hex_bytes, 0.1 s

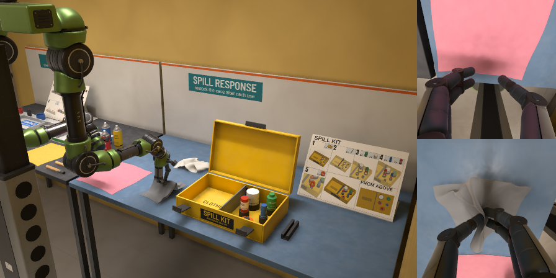R -226 849 1565, 0 100 0, -46 0 -89, 0, tips 0 -12 144, 12 3 146, -12 3 146. L -555 809 1666, 0 100 0, 84 0 -54, 40, tips 0 29 145, 12 -28 146, -12 -28 147. Base. Camera 1736, 0 38 93, 100 1 0

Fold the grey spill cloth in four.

8097FA78F800800800FFF800800800800800800800800800800800800800800800AEA800800800800800800800800800800800800
